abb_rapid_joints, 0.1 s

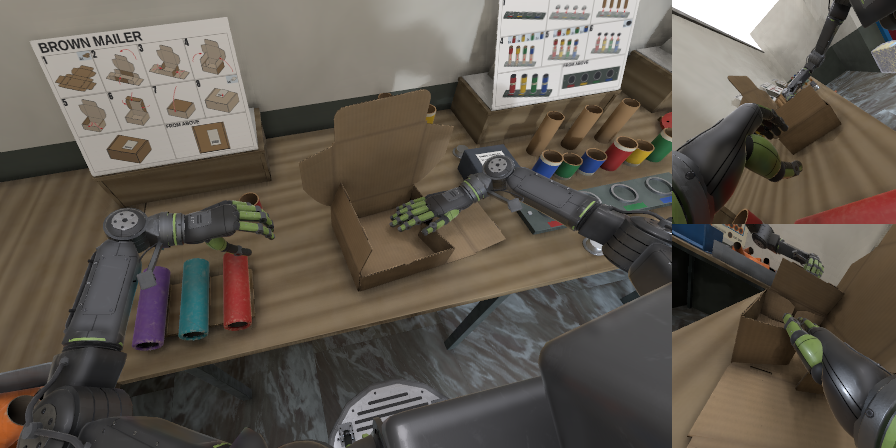R joints 55 39 -65 68 127 -73 -76, 469 -128 15, -24 39 -89, 5 92 39, 30, tips 57 103 74, 27 144 97, 4 153 102, -18 144 98, -40 124 84. L joints 48 60 -44 76 141 -81 -85, 463 271 145, 3 -58 -81, -3 81 -59, 54, tips 19 -12 125, 21 -81 126, 4 -81 125, -12 -81 122, -27 -82 109. Torso joints 382. Base. Camera 82 173 686, 58 -10 -81, -21 -98 -3
T_ROB_R: MoveAbsJ [54.6,38.9,-64.7,67.6,127.5,-73.5,-75.8], vmax, fine, tool0;
T_ROB_R: g_MoveTo 30.0;
T_ROB_R: Set_thumb [56.9,103.5,73.6];
T_ROB_R: Set_index [26.7,143.7,96.5];
T_ROB_R: Set_middle [4.3,153.3,101.8];
T_ROB_R: Set_ring [-17.6,144.4,97.6];
T_ROB_R: Set_little [-40.2,123.7,84.4];
T_ROB_L: MoveAbsJ [47.6,60.0,-43.5,76.0,141.0,-81.4,-84.7], vmax, fine, tool0;
T_ROB_L: g_MoveTo 53.9;
T_ROB_L: Set_thumb [18.9,-12.2,124.8];
T_ROB_L: Set_index [21.1,-80.9,125.8];
T_ROB_L: Set_middle [3.9,-81.2,125.3];
T_ROB_L: Set_ring [-12.1,-81.3,121.9];
T_ROB_L: Set_little [-27.3,-81.7,109.4];
Set_torso [381.8];
Set_base [0.0,0.0,0.0];

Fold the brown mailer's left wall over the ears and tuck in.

T_ROB_R: MoveAbsJ [54.3,38.0,-65.3,65.5,127.7,-74.6,-75.5], vmax, fine, tool0;
T_ROB_R: g_MoveTo 29.3;
T_ROB_R: Set_thumb [51.9,104.5,75.5];
T_ROB_R: Set_index [26.8,142.9,97.2];
T_ROB_R: Set_ring [-17.6,144.5,97.5];
T_ROB_R: Set_little [-40.7,123.7,84.3];
T_ROB_L: MoveAbsJ [47.7,59.9,-43.6,75.9,140.9,-81.5,-84.6], vmax, fine, tool0;
T_ROB_L: g_MoveTo 91.8;
T_ROB_L: Set_thumb [34.9,15.8,120.8];
T_ROB_L: Set_index [20.1,-88.9,125.8];
T_ROB_L: Set_middle [3.9,-100.2,125.3];
T_ROB_L: Set_ring [-12.1,-98.3,120.9];
T_ROB_L: Set_little [-26.3,-95.7,105.4];
Set_base [-0.1,-0.1,0.0];
